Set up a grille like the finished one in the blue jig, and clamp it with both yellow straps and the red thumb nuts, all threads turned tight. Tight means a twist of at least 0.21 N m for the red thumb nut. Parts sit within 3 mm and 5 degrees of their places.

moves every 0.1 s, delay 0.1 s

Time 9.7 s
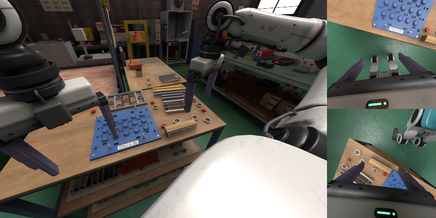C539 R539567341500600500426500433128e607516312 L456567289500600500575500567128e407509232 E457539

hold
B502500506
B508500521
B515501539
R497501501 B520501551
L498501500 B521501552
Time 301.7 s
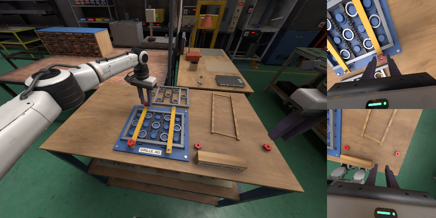C545 R597582296500600500600500493028e637540238 L480611371501600500409501541038e440540307 E503545

L500500500500442500500e500498500
L500500500500442499500
L499500500500442500500
L499500500500442500500
L501500500500442500500e501498500
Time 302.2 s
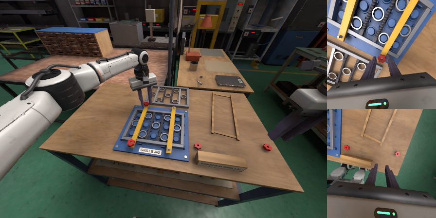C545 R597582296500600500600500493028e637540238 L480611371500600500423500437038e440541307 E503545

L500500500500442500500
L500500500500441500500
L500500500500441500500
L500500500500442500500e502497501
L500500500500442500500
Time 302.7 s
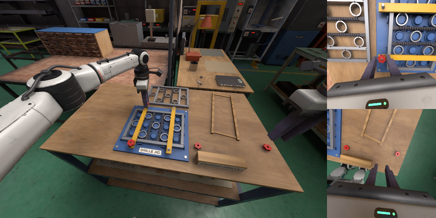C545 R597582296500600500600500493028e637540237 L480611371500600500510500401038e440541307 E503545

L500499500500442500500
L500500499500442500500
L500500499500442500500
L500500500500442500500e501498500
L500500500500442499500
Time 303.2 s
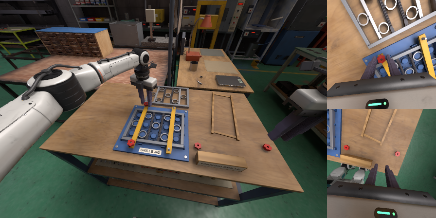C545 R597582296500600500600500493028e637540237 L480611371499600500593501463038e441541307 E503545

L500500500500442499500
L499500500500442500500
L500500500499442500500e503498500
L501500500500442500500
L500500501500441500500
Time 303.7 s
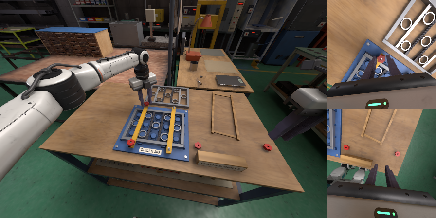C545 R597582296500600500600500493028e637540238 L480611371500600499576500565038e441540307 E503545

L500501500500441500500
L500500500500446500462e497497499
L500500500500466500500
hold
hold
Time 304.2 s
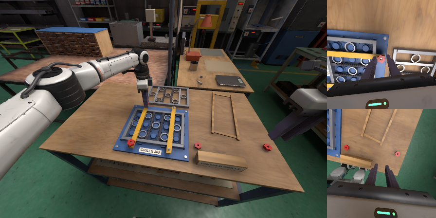C545 R597582296500600500600500493028e637540238 L480611371500600500492500600038e441539307 E503545

hold
hold
hold
hold
L500500501501522500500
L500500501501543500500
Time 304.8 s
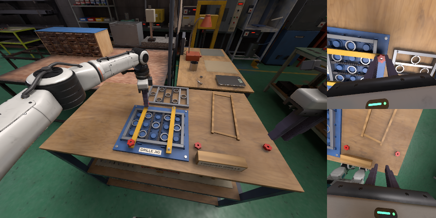C545 R597582296500600500600500493028e637540238 L480611371500600499494501600027e441539307 E503545

L500500501501551500500
L500500501500552499500
L500500501500552499500
L500500501501552499500e498497501
Re500498500 L500500502501552499500
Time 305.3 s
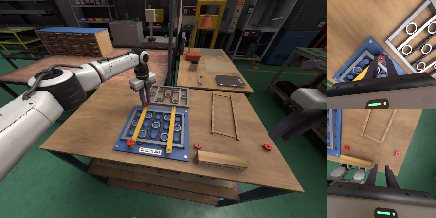C545 R597582296500600500600500493028e637541238 L480611371500600499578501562027e441541307 E503545

L500500502500552499500
L500500502500552500500
L500500502500552499500e498497499
L501500502500552499500
L501500502500552499500
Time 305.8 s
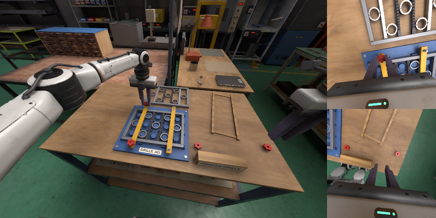C545 R597582296500600500600500493028e637540238 L480611371499600499592501461027e441540308 E503545

L501500502500552499500
L501500502500552499500
L501500502500552499500e498498499
L501500502500551499500
L502500501500544499500
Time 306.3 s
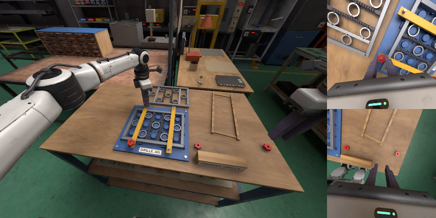C545 R597582296500600500600500493028e637540238 L480611371499600500529500404027e441540308 E503545

L502500501500536499500
L502500501500532499500
L502500501500531500500
L502500501500531500500
L502500501500532500500e501496500
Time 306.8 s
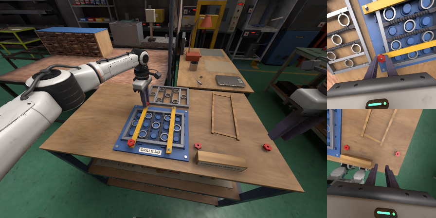C545 R597582296500600500600500493028e637540238 L480611371499600501465500406027e440541307 E503545

L502500501500532500500
L502500501500532500500
L501500500500532500500
L501500500500531500500
L500500500500494500500
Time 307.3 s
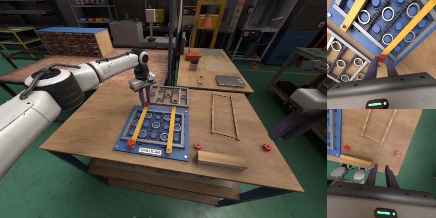C545 R597582296500600500600500493028e637540238 L480611371500600501420500440027e440540307 E503545

hold
hold
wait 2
L500500500500498500511
hold
hold
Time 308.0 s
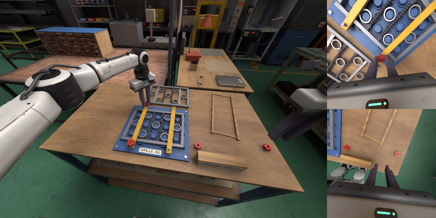C545 R597582296500600500600500493028e637540238 L480611371500600501426500433027e440540307 E503545

hold
hold
hold
L500499500500500500506
L500494500
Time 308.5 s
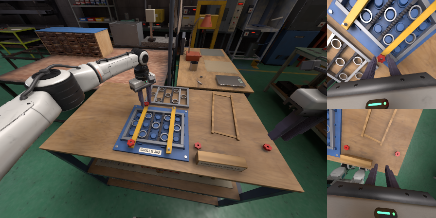C545 R597582296500600500600500493028e637540238 L480611371500600501427500432044e440540307 E503545

L500487499
L500477495
L499472487500496500500e482482498
L496480474500481500500
L494491463499467500500
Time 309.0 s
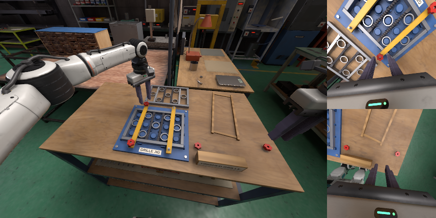C545 R597582296500600500600500493028e637540238 L479601367499600501431500428044e436535307 E503545

L494497464499457499500
L495500470499450500500
L496501473499448500500e479497493
L497501474499448500500e481497493
L496500474499447500500e482499493
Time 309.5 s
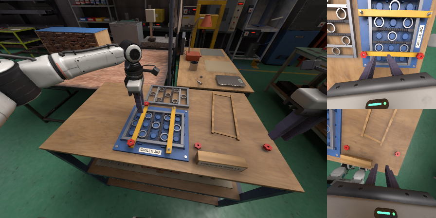C545 R597581296500600500600500493028e637540238 L476599350499600501509501400044e418533304 E503545

L496500475499447499500e483498493
L496500475499448499500e484498493
L497500474499448500500e486496493
L497500474500448500500
L497500475500448500500
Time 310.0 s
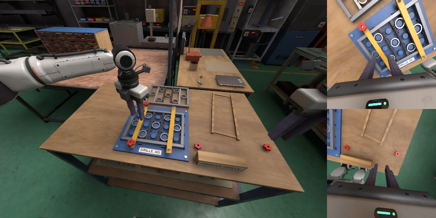C545 R597582296500600500600500493028e637540238 L474599336500600500588500452044e409532300 E503545

L496500475499447500500
L496500475499447500500
L496500475499448500500e489496493
L496500474500448500500e488494492
L496502469500450500500e486497491
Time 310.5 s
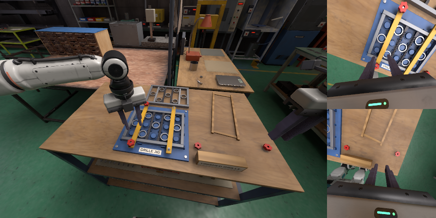C545 R597581296500600500600500493028e637540238 L472600322500600500589500546044e402531296 E503545

L496506466499455499500e487500491
L496510473499471499500
L497513483499488500500
L499511492
L500506498
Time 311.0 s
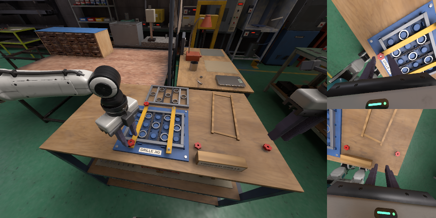C545 R597582296500600500600500493028e637540238 L469604309500600500552500586044e396531293 E503545

L500502500500500500500
hold
hold
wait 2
L499504500
L499509500
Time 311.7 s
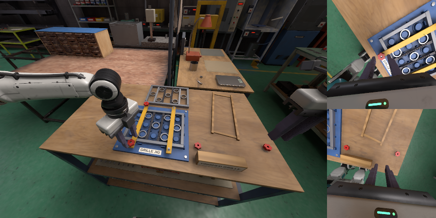C545 R597582296500600500600500493028e637540238 L469605309500600500551500586044e396532293 E503545

L499512500
L500512500500499500500
L500508500
L500504500
hold
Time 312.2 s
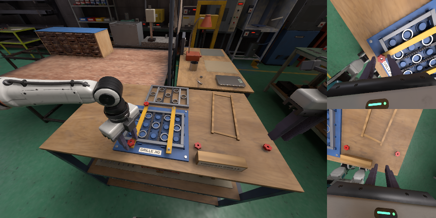C545 R597582296500600500600500493028e637540237 L469610309500600500551500586044e396535293 E503545

hold
L500500500500500500460
L500500500500500500460
L500500500500500500460
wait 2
L500500500500500500473
hold
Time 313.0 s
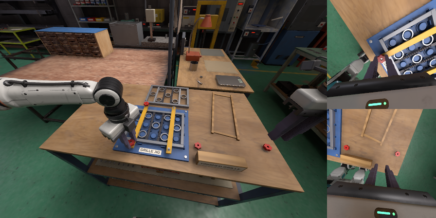C545 R597582296500600500600500493028e637540238 L469611309500600500551500586027e396535293 E503545

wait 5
L500500500500522500500
L500500500500544500500
L500500500500551500500e500497500
L500500500500552500500
L500500500500552500500
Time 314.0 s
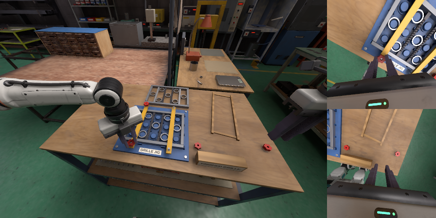C545 R597582296500600500600500493028e637540237 L469611309500600500591500542027e396535293 E503545

L500500500500552500500
L500500500500552500500
L500500500500552500500e500498500
L500500500500552500500
L500500500500553500500
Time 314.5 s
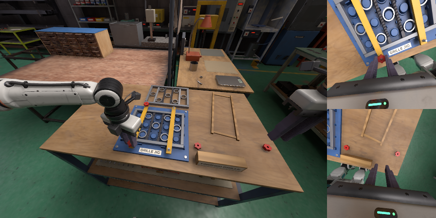C545 R597582296500600500600500493028e637540237 L469611309500600500586500449027e396535293 E503545

L500500500500553500500
L500500500500552500500e500499500
L500500500500552500500
L500500500500552500500
L500500500500552500500e500498500
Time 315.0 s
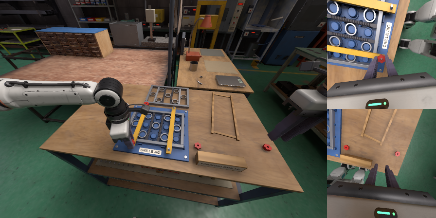C545 R597582296500600500600500493028e637540237 L469611309500600500506500400027e396535293 E503545

L500500500500551500500
L500499500500544500500
L500499500500536500500
L500499500500532500500
L500499500500531500500
